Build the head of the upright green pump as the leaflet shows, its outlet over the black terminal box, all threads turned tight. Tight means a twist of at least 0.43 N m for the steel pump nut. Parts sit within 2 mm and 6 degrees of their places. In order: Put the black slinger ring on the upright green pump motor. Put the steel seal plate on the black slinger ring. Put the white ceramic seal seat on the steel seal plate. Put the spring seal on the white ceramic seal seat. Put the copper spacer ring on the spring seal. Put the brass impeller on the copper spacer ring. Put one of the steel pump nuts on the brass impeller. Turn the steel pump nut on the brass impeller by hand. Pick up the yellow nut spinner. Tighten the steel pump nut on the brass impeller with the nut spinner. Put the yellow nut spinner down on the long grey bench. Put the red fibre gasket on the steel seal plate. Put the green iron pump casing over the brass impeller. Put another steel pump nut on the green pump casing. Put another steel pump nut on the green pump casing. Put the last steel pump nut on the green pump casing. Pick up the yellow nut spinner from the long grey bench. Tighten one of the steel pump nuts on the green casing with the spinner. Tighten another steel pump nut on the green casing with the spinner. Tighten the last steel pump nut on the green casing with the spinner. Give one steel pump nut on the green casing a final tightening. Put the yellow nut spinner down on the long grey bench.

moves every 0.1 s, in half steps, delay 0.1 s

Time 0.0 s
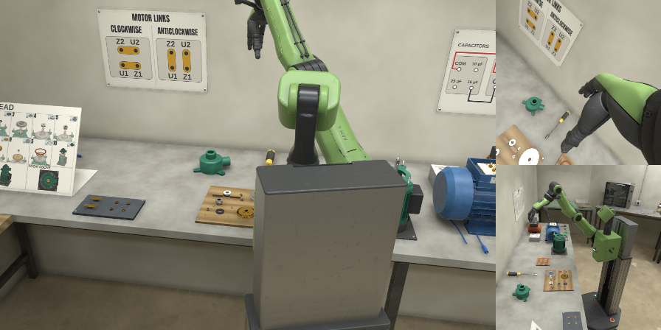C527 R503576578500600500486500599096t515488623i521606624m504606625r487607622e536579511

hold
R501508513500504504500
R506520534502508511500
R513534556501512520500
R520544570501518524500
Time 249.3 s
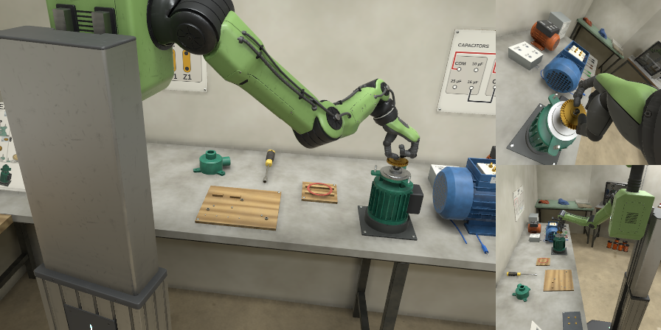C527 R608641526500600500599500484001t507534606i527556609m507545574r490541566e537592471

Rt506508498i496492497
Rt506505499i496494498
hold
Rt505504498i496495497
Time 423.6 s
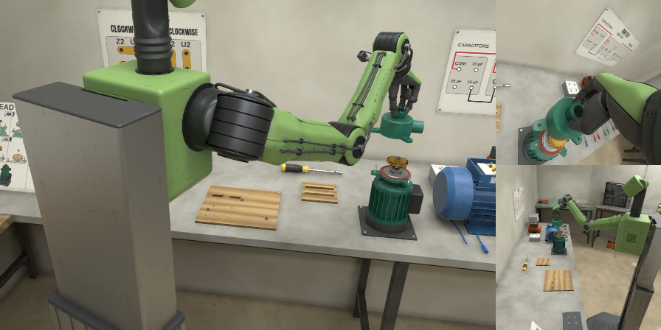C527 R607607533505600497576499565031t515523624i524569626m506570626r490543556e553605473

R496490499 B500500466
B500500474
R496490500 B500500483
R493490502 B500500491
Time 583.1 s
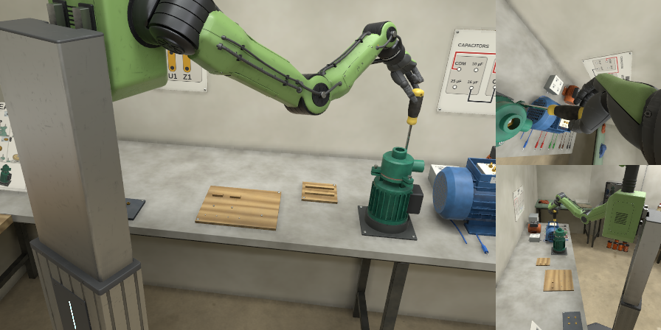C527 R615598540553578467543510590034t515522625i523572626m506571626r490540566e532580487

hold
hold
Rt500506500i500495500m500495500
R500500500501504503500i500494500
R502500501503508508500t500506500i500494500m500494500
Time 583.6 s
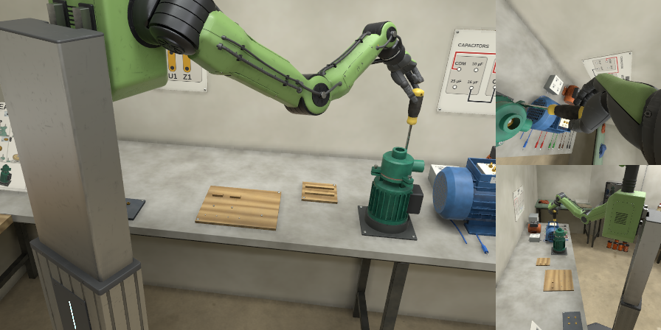C527 R615598540552578467543510590030t515524625i523569626m506569626r490540566e532580487

R504500501506514513500t500504499i500498499m500498499
R506498500511524521500t501512497i500496499m500496498r500500499
R506498500516538530500t501519495i499493498m500492497r500500497
R510498497526556538500t502523493i499491497m500489496
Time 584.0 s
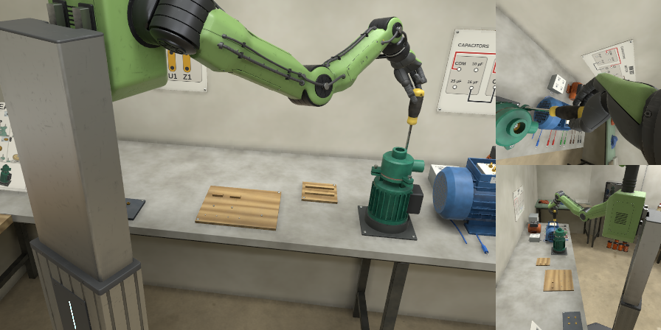C527 R616598540538586466554510584027t515525625i524567626m506569625r490540565e533576490

R512498496534570539500i499491497r500500497
R511500494540580535500i499491497r500500497
R507500494541584528500i499492498m499489497
R505500493542586520500r500500497
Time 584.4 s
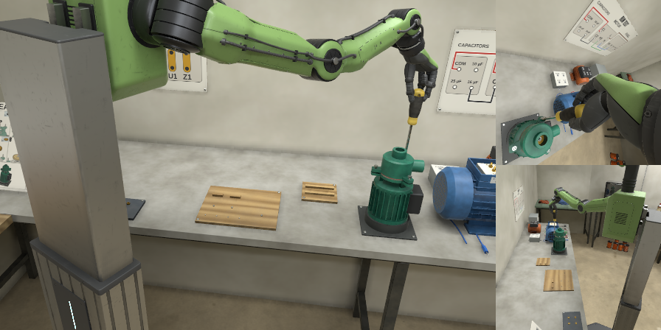C527 R616597539499598480586511550025t516526625i524565625m506568624r490540561e538562494

R503502493543586512500
R501502492543586506500t501522493r500501497
R498504493548586499500
R494506493553580490500
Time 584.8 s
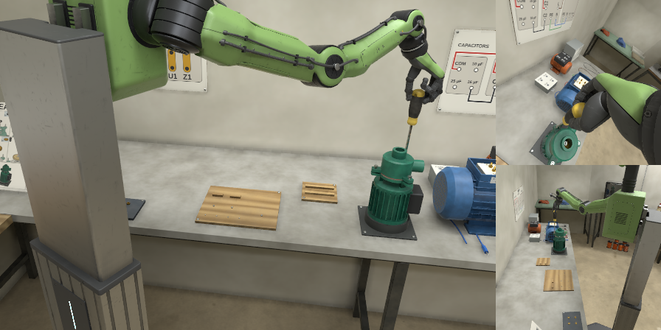C527 R617597538492597521599511487025t516526625i524564625m506568624r490541557e538568488

R492508493558572482500r500501499
R491508495556554477500
R492508499547534477500
R494508504529516485500r500501499
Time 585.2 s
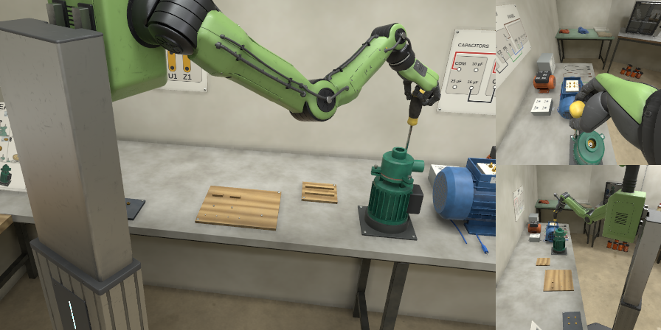C527 R616597537518584551589509455025t514526625i524564625m506569625r490542556e534581479

hold
hold
hold
R502502501500500500500
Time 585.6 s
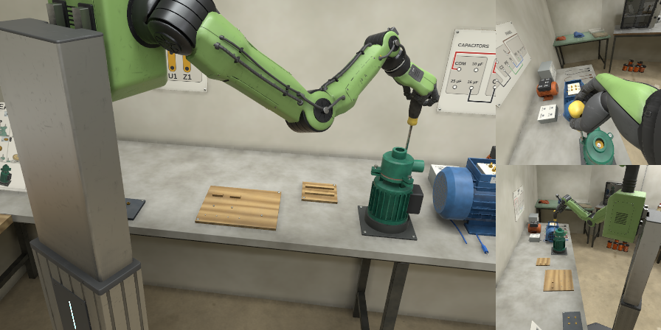C527 R616597537524579557587509452025t514526624i524564625m506569625r490543556e532586475

hold
Rt505522493
R497502507
hold
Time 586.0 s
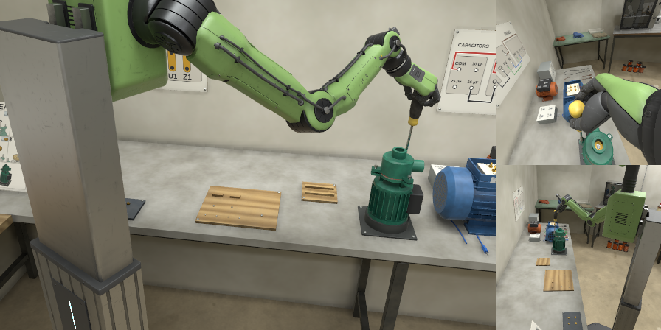C527 R617597537524579557587509451025t514527624i524564625m506569625r490543556e532586474

R500500500500500500500
hold
R501500503
hold
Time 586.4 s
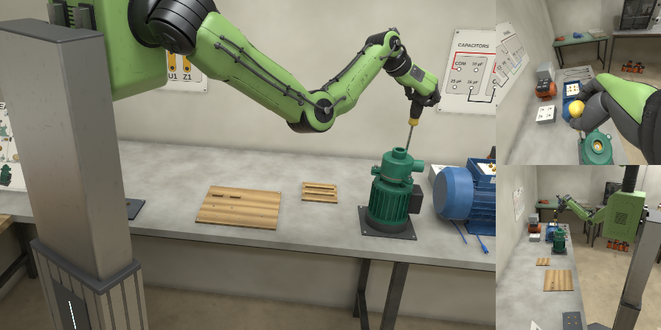C527 R617597536524579556587509451025t515527624i524564625m506569625r490543556e533586474

hold
hold
Rt504521494
R496502509499498502500t502510498i499497499m500494499
R495504513496496505500t500499500i500501500m500500501
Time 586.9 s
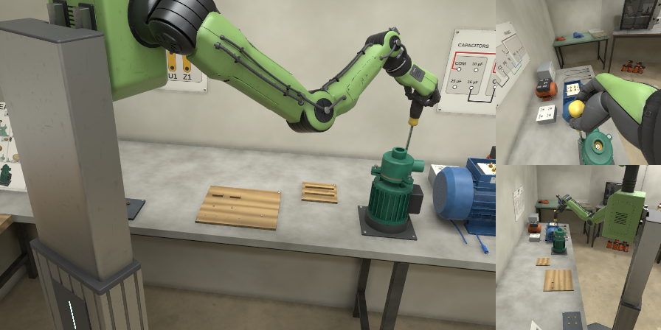C527 R617597536524579556587509451025t515527624i524564625m506569625r490543556e532586474

R499504515485492511500t500499500i500502500m500502500
R502502511475484516500t500498500i500503500m500503500
R506498511461466519500t500498500i500503500m500503500
R508496512449448521500m500502500
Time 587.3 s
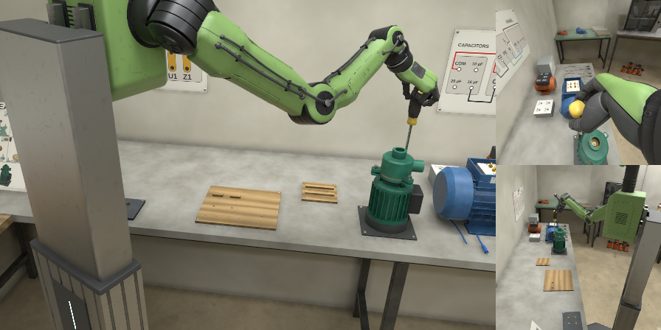C527 R616598538515586550589510456030t515524625i524567625m506571625r490543556e534582479

R508494512444428517500t500498500i500503500r500499502
R505494510445414509500m500498500r500498506
R498496510449406500500r500497506
R496498509452402492500r500498506
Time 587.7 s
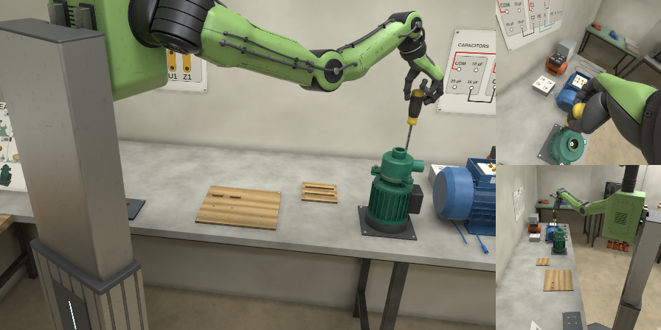C527 R617598539489598514599511498034t515522625i524570625m506573626r490542558e539565490

R495502509453404482500r500500505
R493502508453406471500
R487506506455408461500m501500500
R485506505458414454500i500501501r500500501
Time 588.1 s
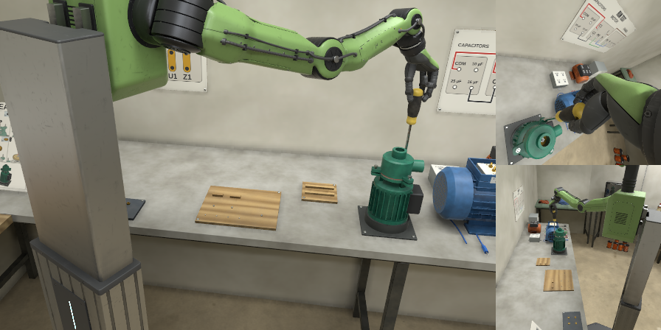C527 R616597540505597475580511559034t515522625i524570625m506571626r490540565e538562494

R487506501466432455500
R489504500476452461500
R494502498489474479500
R498500499t500501500
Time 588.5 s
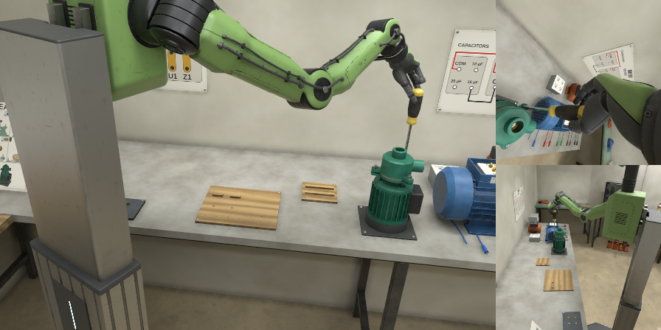C527 R615598540549580466545509589035t515522625i524572626m507571626r490540566e532579488

R502498501500500500500
hold
R500500500500500500500
R498500499
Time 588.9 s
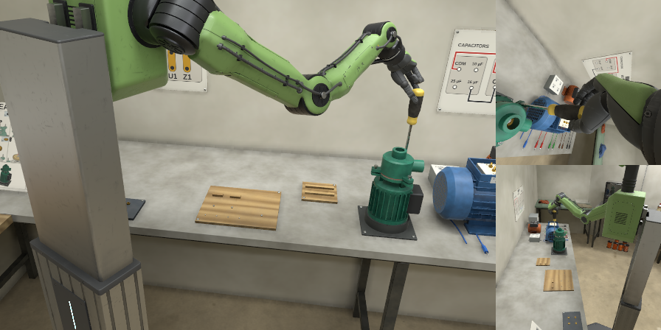C527 R615598540553578467543510590034t515523625i524571626m507571626r490540566e532580487

Rt500506500i500493500m500494500
R500500500501502503500
R502500501502506505500t500503500m500494500
R502500501503510510500t501507499i499495499m500498499
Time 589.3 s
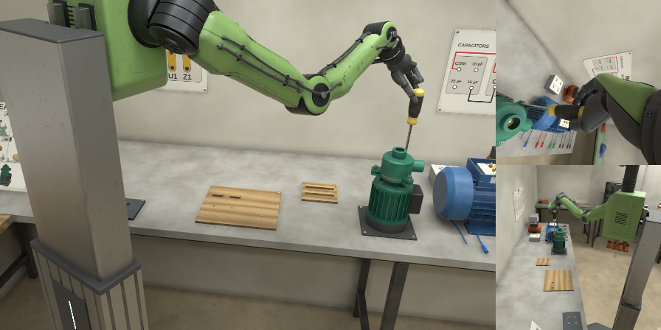C527 R615598540552579467543510590029t514524625i525568626m507567626r490540566e532580487

R504498501508518518500t502515496i498493498m499496498r500500498
R506498500513530527500t503523493i498490496m499493496r500500497
R509498499521546534500t503524493i498489497m499492497
R511498498531564537500i499487496m500491496r500500497
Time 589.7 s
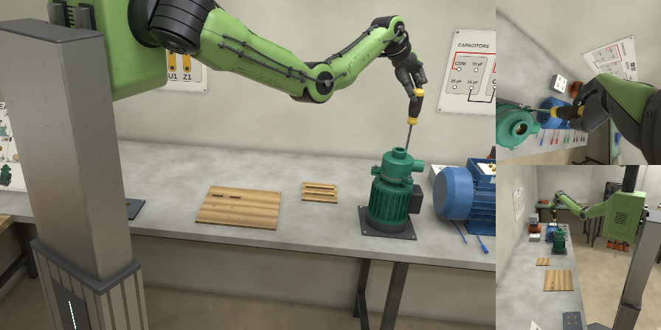C527 R616598540529590466560511579026t514526624i524567626m506566625r490540563e535571492

R512496496537576538500m500491497r500500497
R509498493541582533500
R507500494543584523500r500500497
R505500493542586514500
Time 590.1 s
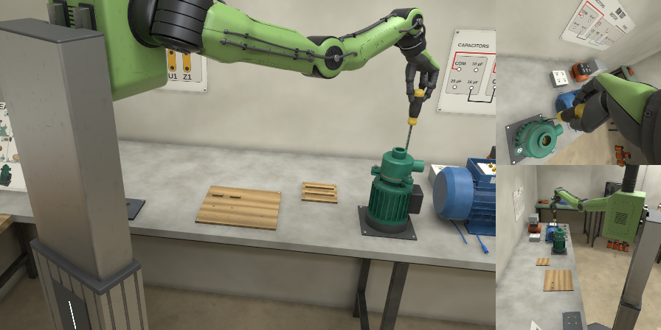C527 R616598539495599484589512544024t514526625i525566625m506566624r490540561e539560494

R503500493544586508500
R499502491546588503500m500492498r500501498
R497504492550584493500
R493506491557578485500
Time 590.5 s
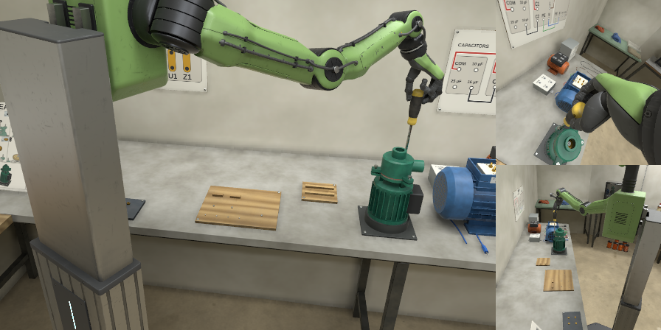C527 R617597539492597521599511487024t514526624i525565625m506566624r490541558e538566490

R490506492557562479500t504522493r500501499
R491508495552544475500
R494506500539524481500
R497504503521510491500
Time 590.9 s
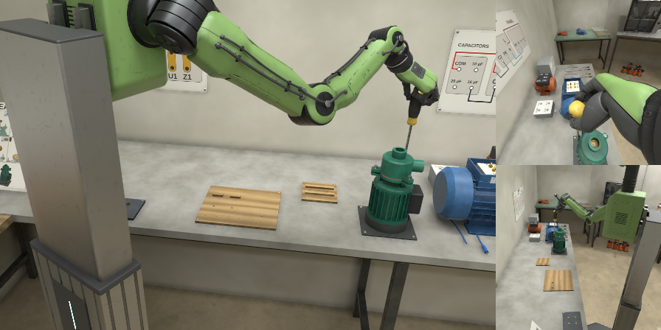C527 R616598537520582554588509453023t514527624i525565625m506566624r490542557e533583478

hold
hold
hold
R499502504497498501500t502511497i499495498m500495499
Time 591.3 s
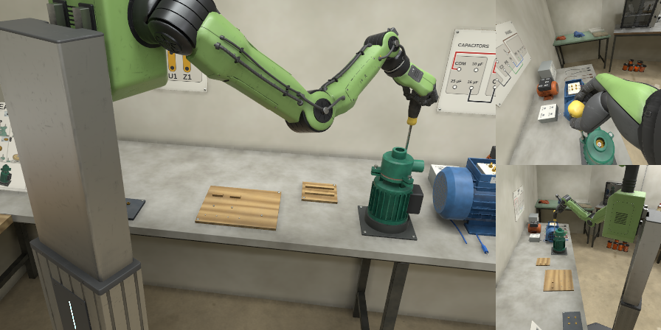C527 R616598538523579557587510452024t514527624i525565625m506567624r490542556e532586475

R500502504494496504500t500501500i499500500m500499500
R504500506486492510500t500499500i500501500m500501500
R505498508473484515500t500498500i500503500m500503500
R506498511458466520500t500497500i500504500m500504500
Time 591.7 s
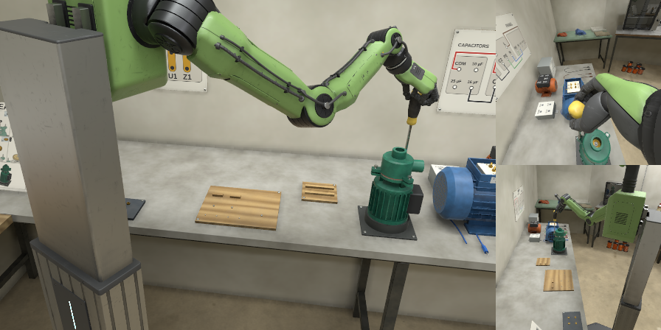C527 R616598538517584552589510455027t514525625i525566625m506568624r490542556e533584477

R508496512449448521500
R506494511445428515500i500503500r500499502
R503494510445414509500t501499500m500500501r500499505
R499496508449406500500i499501500r500499505
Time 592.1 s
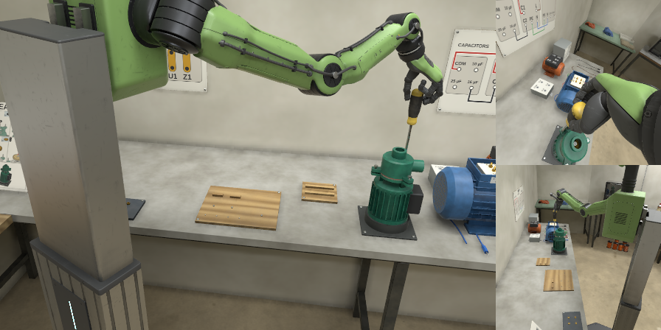C527 R617598539491598519599511491033t514522625i525570625m506571624r490542558e538569488

R496498509452404490500m500500501r500499506
R494502510453404482500
R492502510452406473500r500499503
R489504506455408461500r500500502
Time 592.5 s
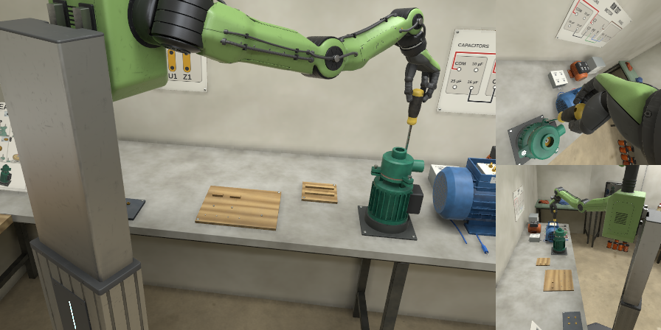C527 R616597540505597475580511559034t515522624i524571625m506571625r490540565e538562494

R486506503458416454500
R487506501466432455500
R489502500476452461500
R494502500489474479500
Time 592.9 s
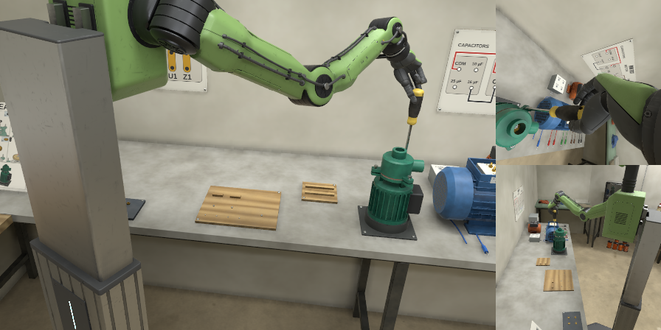C527 R615598540545582466548510587034t515522624i524571625m506571625r490540566e533576490

R498502499497492492500
R502500501
hold
hold
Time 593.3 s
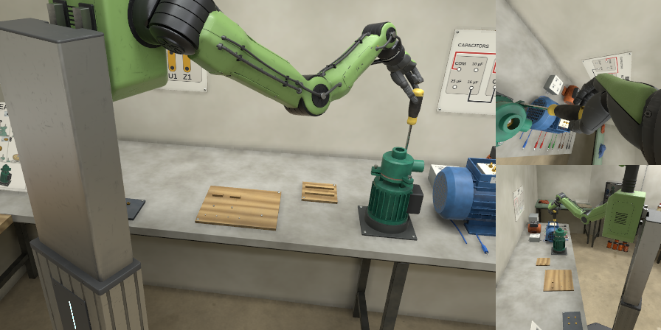C527 R615598540553578467542509590034t515522624i524571625m506571625r490540566e531581487

hold
hold
R500502500
hold
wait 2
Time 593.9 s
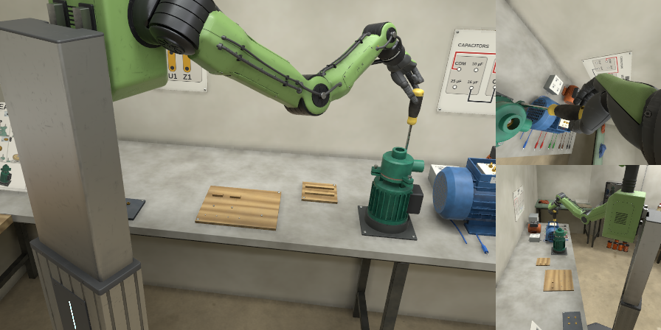C527 R615598540553578467543509590034t515522624i524571625m506571625r490540566e532580487

R500500500499502502500t500505500i500496500m500495500
R500498500500502504500t500506500i500495500
R500498500503506508500i500495500m500494500
R502498501506512511500t501504499i500498499m500498499
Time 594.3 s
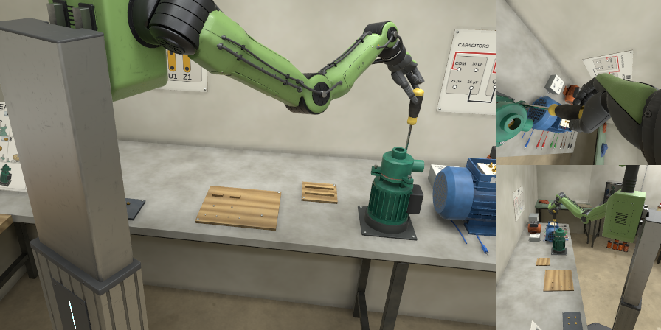C527 R615598540551579466544510589029t515524625i524569626m506568626r490540566e532580487

R504498500511524521500t501512497i499495499m500495498r500500498
R507496498518538531500t502520494i499492497m499492496r500500497
R511496498527556536500t502522494i498490498m499491497
R512496496534570539500i498489497m499490497r500500497
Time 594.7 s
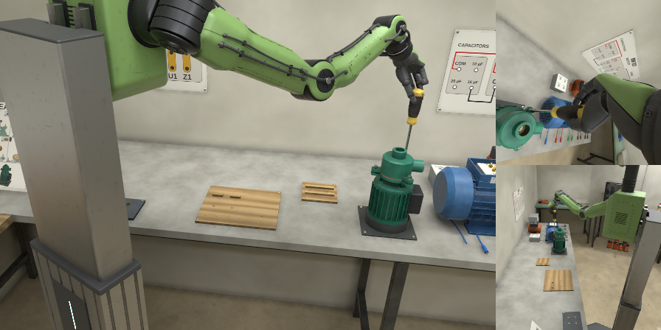C527 R616598540529590466560511579027t515526624i524568625m506567625r490540564e534573491

R510496495540580537500r500500497
R507498494541584528500i499490497
R505500493542586518500t502521494r500500497
R503500493543586512500
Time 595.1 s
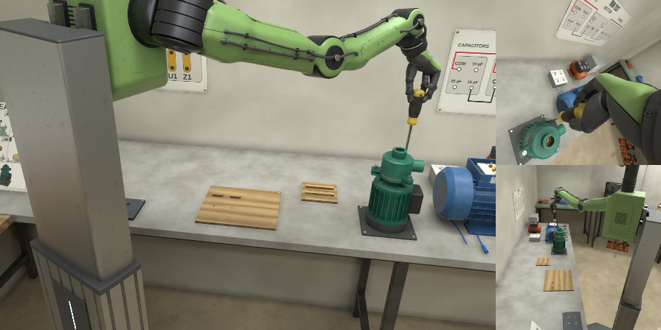C527 R616598539492599488592512537026t515526624i523567625m505566625r490540560e539560494

R501502492545586505500
R499502491548586499500i499492498r500501498
R495504492553580490500
R492506493558572484500
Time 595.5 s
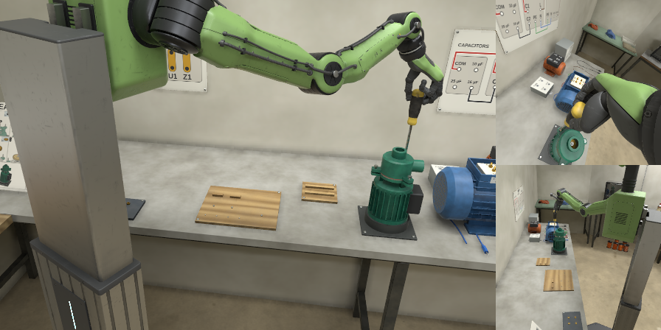C527 R617598538495596526598511481026t515525624i524566625m505566625r490541558e538568488

R490508494556554477500r500501499
R491508496547534477500
R495508502529516485500
hold
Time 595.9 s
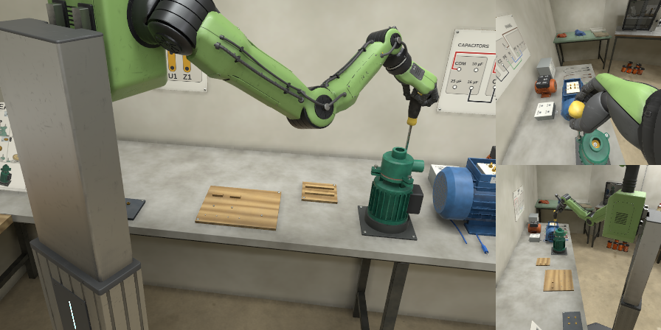C527 R616598537522580556587509452026t514526624i524566625m505567625r490542556e533585476

R501504509503500499500
hold
Rt502516495i499494498m500493498r500501499
R499504504497498501500t500506499i500498500m500497500r500501500
